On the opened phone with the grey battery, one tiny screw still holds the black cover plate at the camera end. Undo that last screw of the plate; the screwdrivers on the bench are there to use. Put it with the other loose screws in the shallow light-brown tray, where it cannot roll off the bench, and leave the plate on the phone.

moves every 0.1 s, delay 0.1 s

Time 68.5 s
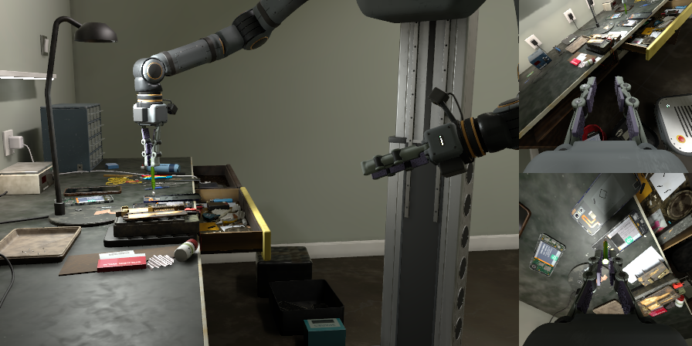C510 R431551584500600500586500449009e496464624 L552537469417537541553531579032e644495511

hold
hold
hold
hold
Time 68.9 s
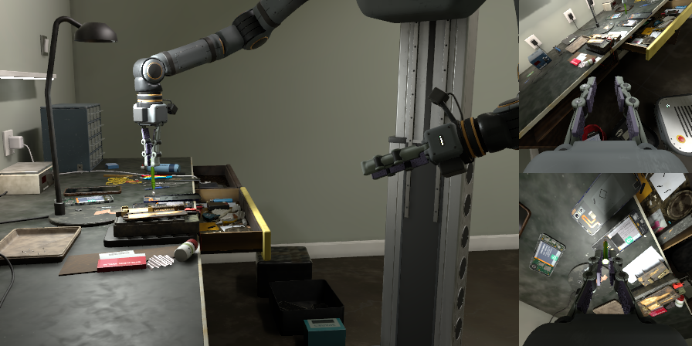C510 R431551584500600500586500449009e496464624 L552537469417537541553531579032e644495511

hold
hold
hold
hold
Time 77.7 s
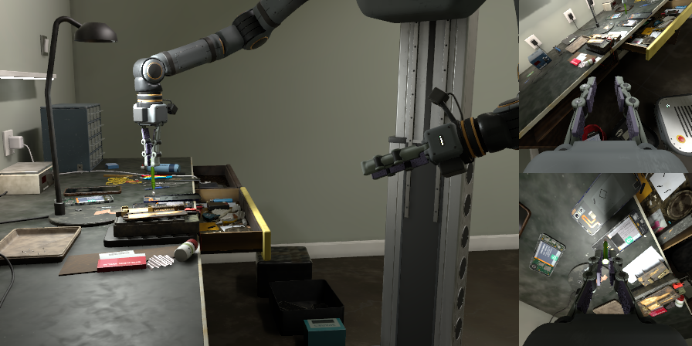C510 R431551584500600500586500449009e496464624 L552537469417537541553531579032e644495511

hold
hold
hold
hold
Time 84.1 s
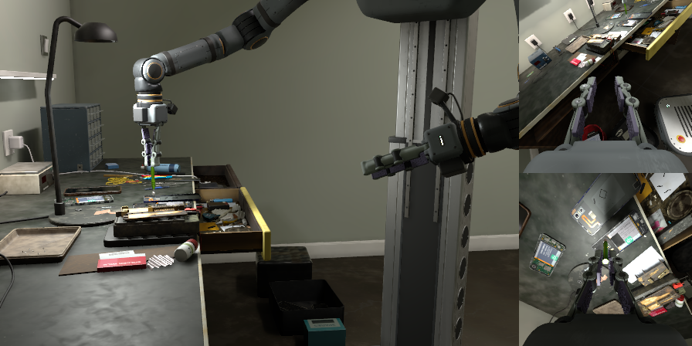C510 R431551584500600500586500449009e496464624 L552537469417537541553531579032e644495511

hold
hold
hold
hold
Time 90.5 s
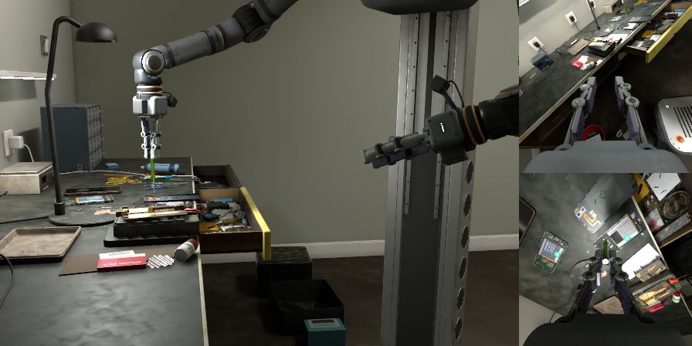C510 R431546584500600500586500449009e496459624 L553532469417537541553531579032e644490511

R502499507499501501500
R502500514498502502500
R503500522497503502500
R503501526497503502500
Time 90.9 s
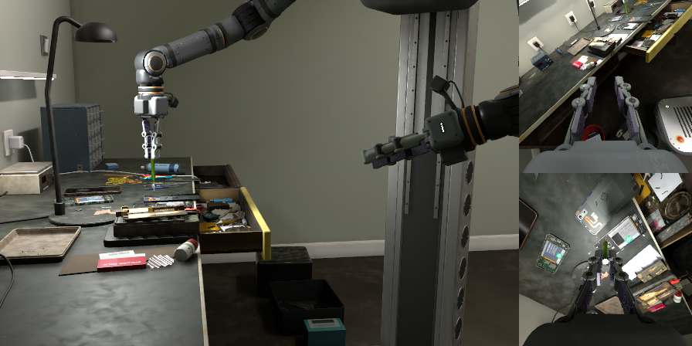C510 R431546587499600499585501448009e496457626 L552532469417537541553531579032e644490511

R503502531496504502500
R503503535496504503500
R503503538495505504500
R504503540495505504500
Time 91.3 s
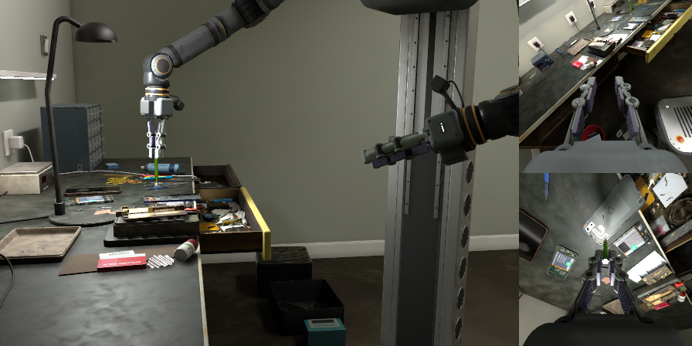C510 R431547598495600494583500444009e495448632 L553532469417537541553531579032e644490511

R504503541495505504500
R504503540494505503500
R505504539493504505500
R507506536492503506500
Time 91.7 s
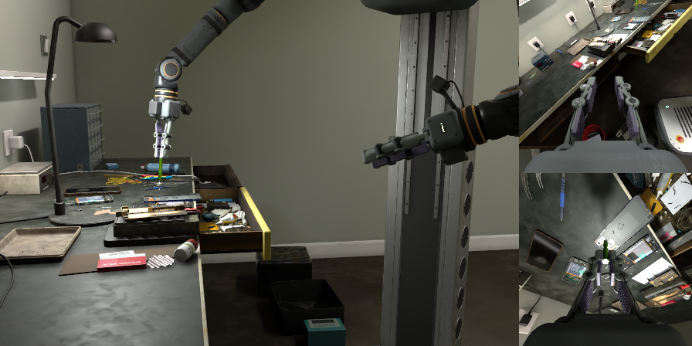C510 R432549612490599487579500439009e493436636 L553532469417537541553531579032e644490510

R508507534491502508500
R508508529491501508500
R507508524492501507500
R507509518493500506500
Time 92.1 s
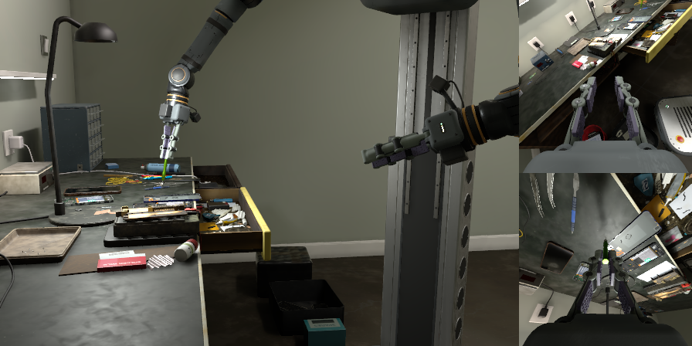C510 R434552624481596477578500437009e494433638 L552532469417537541553531579032e644490510

R505508511
R504508506498500502500
R505507505
R508507507501500499500
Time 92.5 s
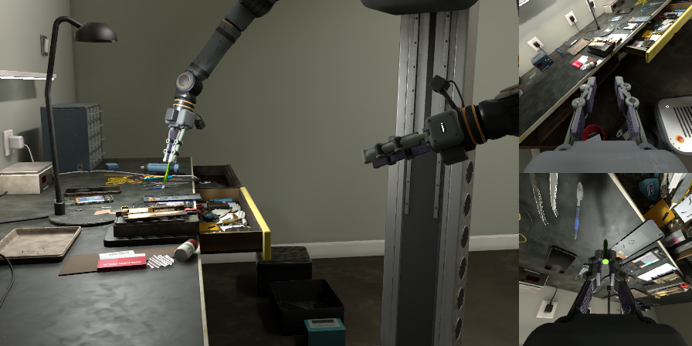C510 R436556628477594473578500437009e500440642 L553532469417537541553531579032e644490510

R511508511502500498500
R513510514503500497500
R514514515504500497500 L501499501
R513516515504500497500
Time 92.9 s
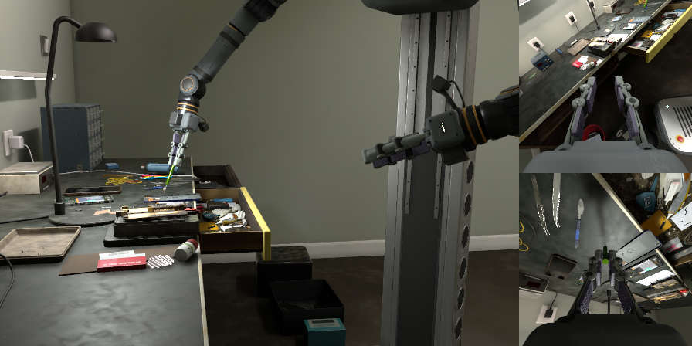C510 R439560632480595475578500437009e503444642 L553532469417537541553531579032e644490510

R512517514504500497500
R511517513504500497500
R511518511504501497500
R510520511505500497500
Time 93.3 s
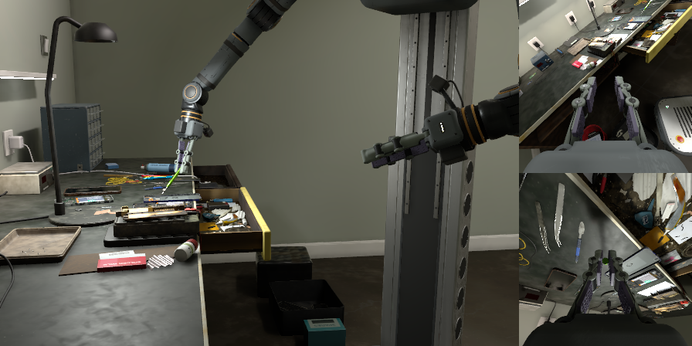C510 R442565636483596479578500437009e506449642 L552532469417537541553531579032e644490511

R508520509505500497500
R506519507504500497500
R504516505503500498500
R504513503502500498510
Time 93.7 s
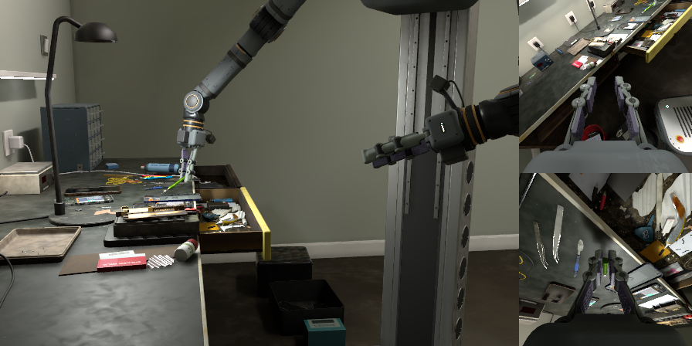C510 R445573640487598483578500437009e508458637 L553532469417537541553531579032e644490511

R503508502502500499507
hold
hold
hold
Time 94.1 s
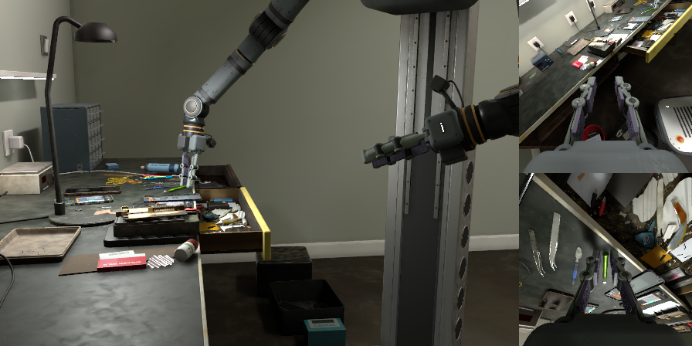C510 R445576640488598485578500437016e508462633 L552532469417537541553531579032e644490511

hold
hold
hold
hold
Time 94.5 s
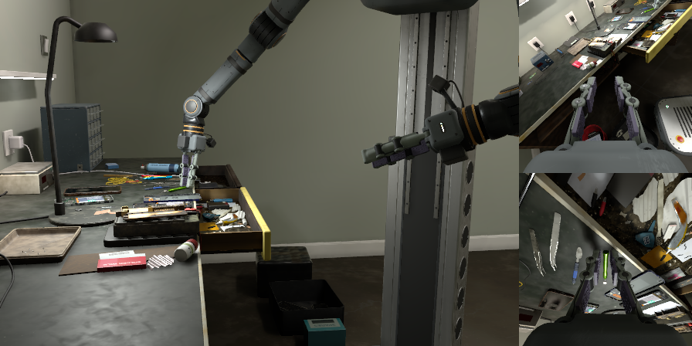C510 R445576640488598485578500437016e508462633 L553532469417537541553531579032e644490511

R499490498
R496482494501500500500
R489474485503500498500
R483473476504500496500
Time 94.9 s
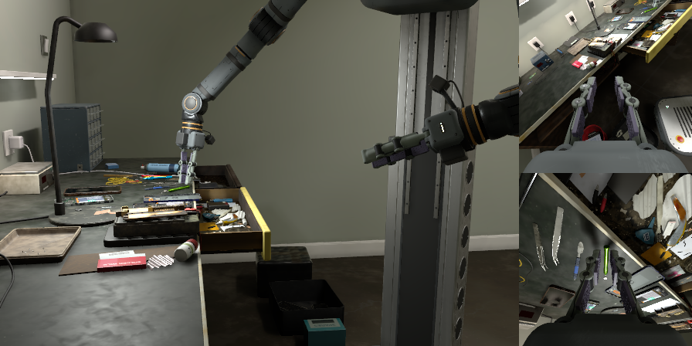C510 R444572639488598486578501437016e508459636 L552532469417537541553531579032e644490511

R475472467506500495500
R472472464507500494500
R472474464507500494500
R475476468506500494500
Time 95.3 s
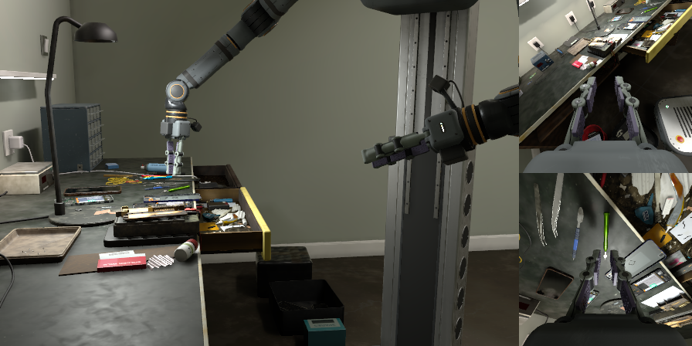C510 R436563628494600494578501437016e502454635 L552532469417537541553531579032e644490511

R481481475505500496500
R487486483504500497500
R494492491
hold
